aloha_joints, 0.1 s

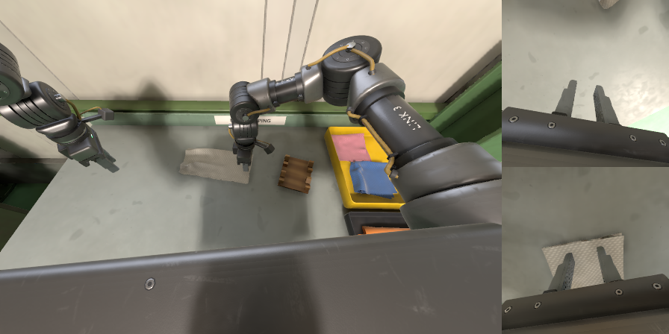R joints 92 1 -112 91 -68 2 102, 485 -22 41, 0 0 -100, -98 21 0, 37. L joints 123 56 -124 123 -75 12 -85, 429 386 182, 0 0 -100, -84 -54 0, 29. Torso joints 721. Base. Head -5 58. Camera 119 -6 602, 53 -5 -85, -9 -100 0
[2.143, 0.981, -2.164, 2.144, -1.315, 0.205, -1.476, 0.26, 1.614, 0.014, -1.949, 1.589, -1.195, 0.041, 1.788, 0.34, 0.721, 0.000, 0.000, 0.000, -0.089, 1.012]

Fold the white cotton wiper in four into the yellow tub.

[2.155, 0.974, -2.192, 2.145, -1.295, 0.203, -1.473, 0.26, 1.582, 0.001, -1.977, 1.558, -1.166, 0.018, 1.770, 0.34, 0.723, 0.000, 0.000, 0.000, -0.090, 1.011]
